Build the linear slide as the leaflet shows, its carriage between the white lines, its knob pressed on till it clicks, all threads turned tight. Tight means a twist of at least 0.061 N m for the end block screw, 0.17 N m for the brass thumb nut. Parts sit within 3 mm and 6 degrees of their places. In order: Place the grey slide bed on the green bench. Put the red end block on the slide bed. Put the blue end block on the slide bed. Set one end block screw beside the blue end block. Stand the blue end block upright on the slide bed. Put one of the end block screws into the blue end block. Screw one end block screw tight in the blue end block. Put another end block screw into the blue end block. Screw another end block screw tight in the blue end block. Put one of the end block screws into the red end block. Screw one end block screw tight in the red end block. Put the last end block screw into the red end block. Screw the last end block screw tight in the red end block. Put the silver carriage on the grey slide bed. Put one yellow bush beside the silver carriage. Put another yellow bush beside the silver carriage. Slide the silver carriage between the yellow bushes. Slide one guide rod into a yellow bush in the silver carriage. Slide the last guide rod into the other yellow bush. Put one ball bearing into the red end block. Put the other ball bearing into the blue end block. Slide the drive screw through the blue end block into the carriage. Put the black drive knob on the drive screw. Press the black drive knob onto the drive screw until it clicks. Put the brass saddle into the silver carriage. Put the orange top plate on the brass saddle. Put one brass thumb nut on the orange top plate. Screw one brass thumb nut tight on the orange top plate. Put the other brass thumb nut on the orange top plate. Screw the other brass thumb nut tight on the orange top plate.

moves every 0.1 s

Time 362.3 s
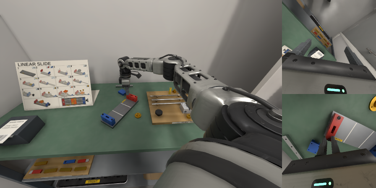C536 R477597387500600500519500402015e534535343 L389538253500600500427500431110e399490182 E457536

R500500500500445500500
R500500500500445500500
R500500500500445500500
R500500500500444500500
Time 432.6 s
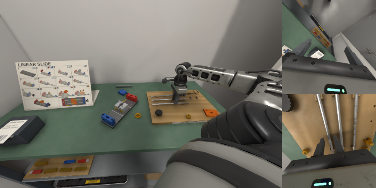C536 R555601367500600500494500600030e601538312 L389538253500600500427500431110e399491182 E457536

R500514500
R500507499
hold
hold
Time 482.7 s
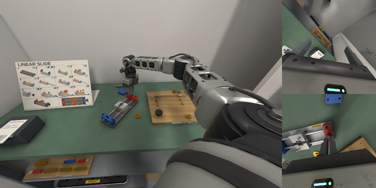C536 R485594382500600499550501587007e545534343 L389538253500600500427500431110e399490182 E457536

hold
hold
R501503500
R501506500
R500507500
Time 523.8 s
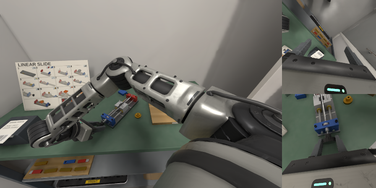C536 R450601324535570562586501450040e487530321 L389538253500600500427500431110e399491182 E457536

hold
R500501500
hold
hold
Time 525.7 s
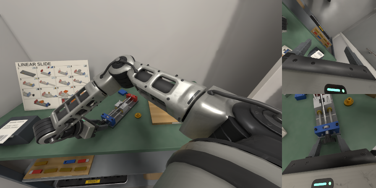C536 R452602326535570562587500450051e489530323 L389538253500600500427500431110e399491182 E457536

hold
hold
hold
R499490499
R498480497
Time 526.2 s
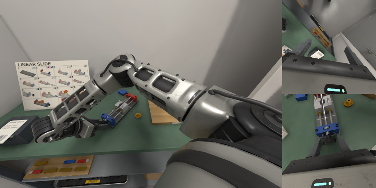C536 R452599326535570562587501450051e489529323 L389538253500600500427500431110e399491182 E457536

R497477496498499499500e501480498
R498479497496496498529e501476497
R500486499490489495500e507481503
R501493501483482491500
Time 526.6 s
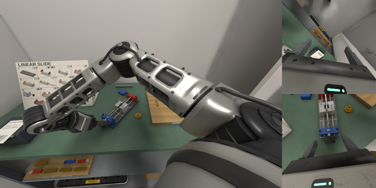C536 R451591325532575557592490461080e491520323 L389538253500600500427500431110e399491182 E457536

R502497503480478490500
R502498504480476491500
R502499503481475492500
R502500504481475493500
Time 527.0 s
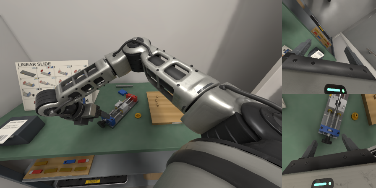C536 R452591326525586544596472502080e499518329 L389538253500600500427500431110e399491182 E457536

R502500504482474494500
R503500504482473496500
R503500504483472497500
R503501505484472498500
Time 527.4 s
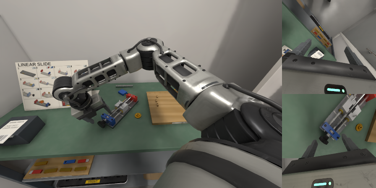C536 R453590328516595528584472547080e509519335 L389538253500600500427500431110e399491182 E457536

R502501504485471499500
R502501504485471500500
R502502504487473501500
R502503503490477502500
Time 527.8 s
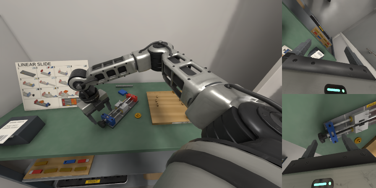C536 R454591330507599512556486581080e518522339 L389538253500600500427500431110e399491182 E457536

R501502501494486501500
hold
hold
hold
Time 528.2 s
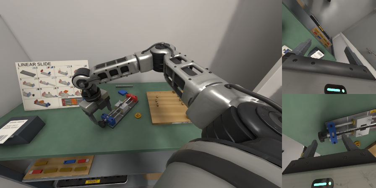C536 R454592330505599509550490586080e520523340 L389538253500600500427500431110e399491182 E457536

R500507500
R500514500
R500515500
R500512499
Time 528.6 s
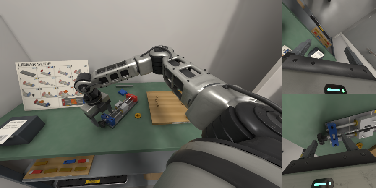C536 R454597330505599509550489586080e520526340 L389538253500600500427500431110e399491182 E457536

R500510499
R500509500
hold
R500501500
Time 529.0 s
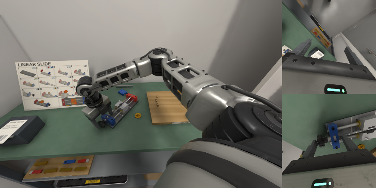C536 R454600330506599509550489586080e519527340 L389538253500600500427500431110e399491182 E457536

R500500500500500500460
R500500500500501500460
R500500500500501500460
R500501499500500500460
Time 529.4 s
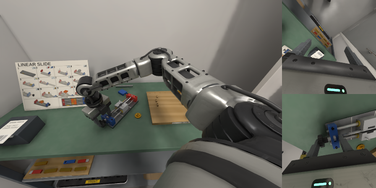C536 R454599330505599509550489586061e519527340 L389538253500600500427500431110e399491182 E457536

R500501499500500500460
R500501499500500500460
hold
hold
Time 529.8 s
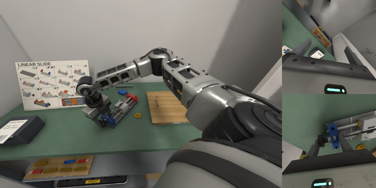C536 R454599330505599509550489586061e519527340 L389538253500600500427500431110e399491182 E457536

hold
hold
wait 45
R500501499500500500513
hold
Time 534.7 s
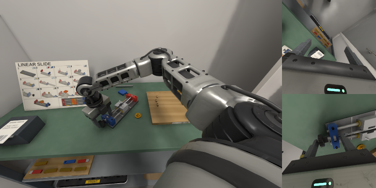C536 R454600330505599509550490586074e520527340 L389538253500600500427500431110e399491182 E457536

hold
hold
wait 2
R499494500
R499488500
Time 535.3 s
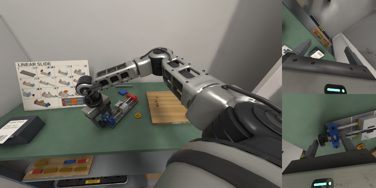C536 R454598330505599509550490586074e519527340 L389538253500600500427500431110e399491182 E457536

R500486500
R503486501e504490500
R516486506499499500500e517490503
R531487512499497500500e534492506
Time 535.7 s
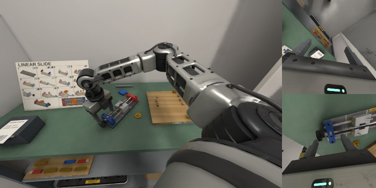C536 R459592332505600509549490587074e523523341 L389539253500600500427500431110e399491182 E457536

R543491516499496500500
R547495519499496500460
R548497522499496500460
R548498523499496500469
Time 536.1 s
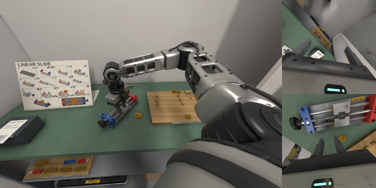C536 R479589341504600507543492590031e545523343 L389538253500600500427500431110e399491182 E457536

R548498523498495500500
R547498524498495500500
R546499525499496499500
R546500526499496499500
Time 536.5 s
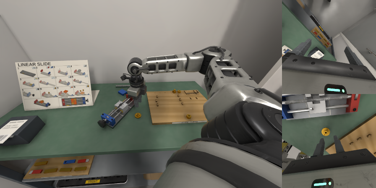C536 R500589351503600505537494593031e566526338 L389538253500600500427500431110e399491182 E457536

R545500527499496500500
R545500528499496500500
R545500529499495500500
R544500530499495500500
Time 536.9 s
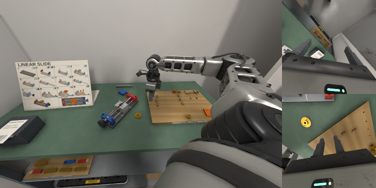C536 R519589364502600504530496595031e582530331 L389538253500600500427500431110e399491182 E457536

R543501530499496500500
R543501530499496500500
R542501532500495500500
R542501533500495500500
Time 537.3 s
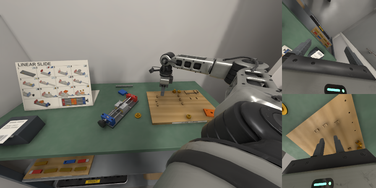C536 R538589378501600502524497597031e588533326 L389538253500600500427500431110e399491182 E457536

R541502533499496500500
R540502534499496500500
R539502535500495500500
R538503536500495500500e487494510 Le500500500
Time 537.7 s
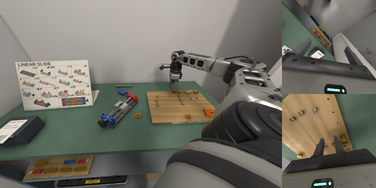C536 R556590392501600500518500598031e587533327 L389538253500600500427500431110e399491182 E457536

R534506534500496500500
R527506530500497500500
R516505517500498500500
R504501507
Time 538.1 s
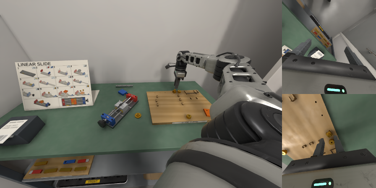C536 R566592402500600500514500599031e580531332 L389538253500600500427500431110e399491182 E457536

hold
hold
hold
hold
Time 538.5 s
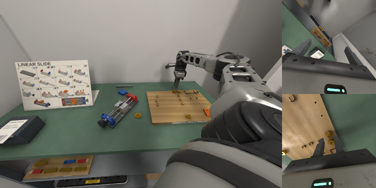C536 R566592403500600500514500599031e580531332 L389538253500600500427500431110e399491182 E457536

R500511500500498500500
R500522500500496500500
R500522500
R500515500
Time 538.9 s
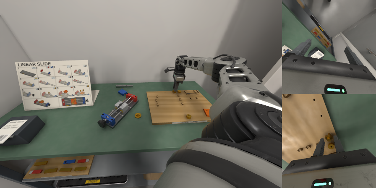C536 R566600403500600500510500599031e579532333 L389538253500600500427500431110e399491182 E457536

R500507500
R500502500
hold
R500500500500500500469
hold
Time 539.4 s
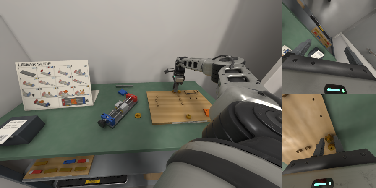C536 R566601403500600500510500599029e579533333 L389538253500600500427500431110e399491182 E457536

hold
hold
hold
hold
R493490497500498500500
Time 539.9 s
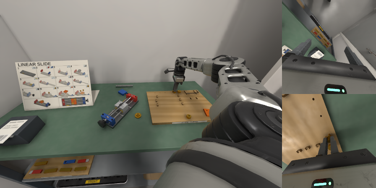C536 R566601402500600500510500600011e579533333 L389538253500600500427500431110e399491182 E457536

R484482493500496500500
R470481486500493500500
R458486481499491500500
R452490479499490500500
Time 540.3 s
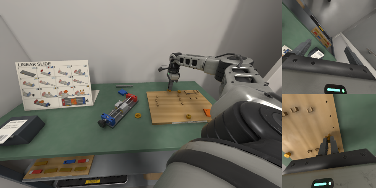C536 R551593396500600500499500600011e581531331 L389538253500600500427500431110e399491182 E457536

R451492479499490500500
R452493478500490500500
R452494478500490501500
R451494478499490501500e486491507
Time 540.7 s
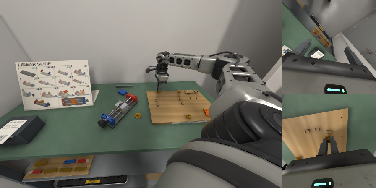C536 R530591386500600500483500599011e579530333 L389538253500600500427500431110e399491182 E457536

R451495478499490500500e481490510
R451495479500490500500
R452496478500490501500
R452496478500490501500
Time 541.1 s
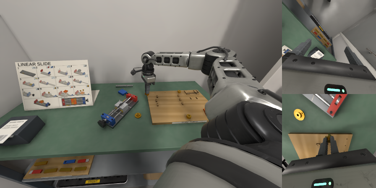C536 R508588377500600500468500595011e570527337 L389538253500600500427500431110e399491182 E457536

R451497478499490500500
R451497478499490500500
R452499479500490500500
R456502480500491501500
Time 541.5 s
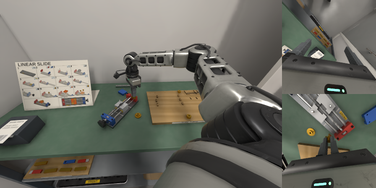C536 R487588367501600500454501589011e555525341 L389538253500600500427500431110e399491182 E457536

R462504483500492501500e471495504
R478503490500495500500e482497502
Re493500501
R500500500
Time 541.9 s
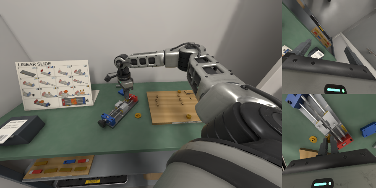C536 R479589364501600500449501586011e547524343 L389538253500600500427500431110e399491182 E457536

hold
R499500500500500501500
R493500496499500505500
R487501492498499509500
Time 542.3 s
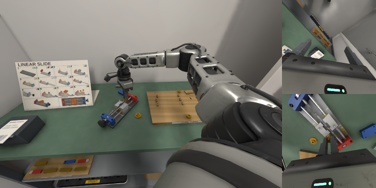C536 R477589362495600499449499586011e548524343 L389538253500600500427500431110e399491182 E457536

R485501491498499510500
R486501492498499509500
R489502493499499506500
R492504494
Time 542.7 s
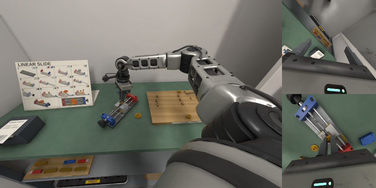C536 R472590359484599496448495585011e549526343 L389538253500600500427500431110e399491182 E457536

R495504497
R499504499
R501504500
R501504500
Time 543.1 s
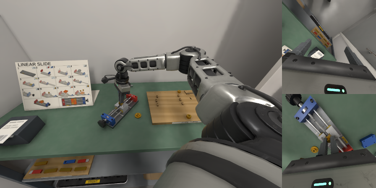C536 R471592358484599496448495585011e548527343 L389538253500600500427500431110e399491182 E457536

R500503500
R501502501
R502501501500500499500
R502501501501500498500
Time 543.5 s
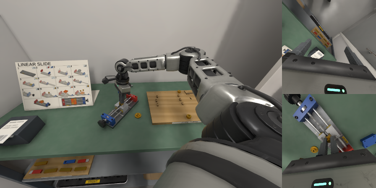C536 R471593359485599496448495585011e549527343 L389538253500600500427500431110e399491182 E457536

R500501500502500493500
R498501499503500489500
R498501499502500490500
R498501500502500494500
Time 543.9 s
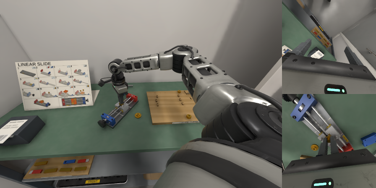C536 R471593359498600500447499585011e542526343 L389538253500600500427500431110e399491182 E457536

hold
hold
hold
R500501499
R500504499
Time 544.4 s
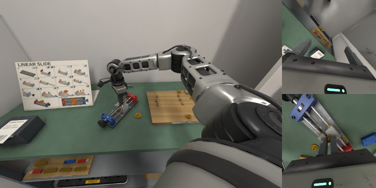C536 R471594358499600501447499585011e540526343 L389538253500600500427500431110e399491182 E457536

R499506499
R499506500
R499505500
R500505500
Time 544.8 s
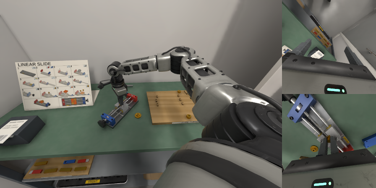C536 R470596358499600501447499585011e540527343 L389538253500600500427500431110e399491182 E457536

R500504500
hold
hold
R500501500500500500510
R500501500500500500508
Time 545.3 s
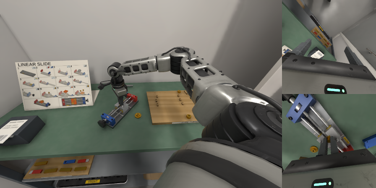C536 R470597358499600501447499585016e540527343 L389538253500600500427500431110e399491182 E457536

hold
hold
hold
hold
R500490500e500491499
